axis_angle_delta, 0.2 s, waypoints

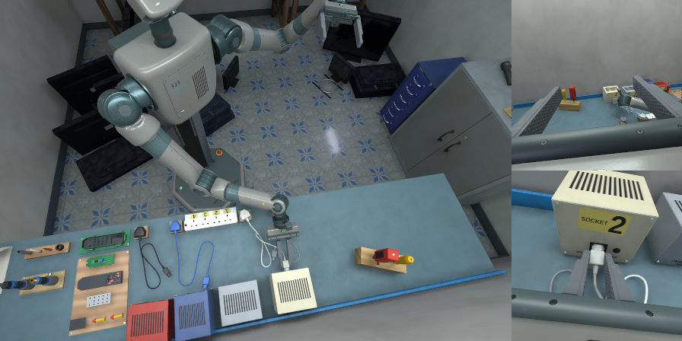R 788 -181 52, 65 -53 -55, -64 -77 0, 25. L 436 488 549, 63 -77 -7, -76 -64 11, 128. Base. Camera 718 -341 1150, -26 33 -91, 75 66 3

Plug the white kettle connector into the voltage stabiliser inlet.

right position: 0.7 -0.5 0.0; rotation: -0.77 -0.01 -0.63 0.2; gripper: 0.0
left position: 0.0 0.0 0.0; rotation: 0.73 -0.67 -0.12 0.1
base: 0.0 0.0 0.0
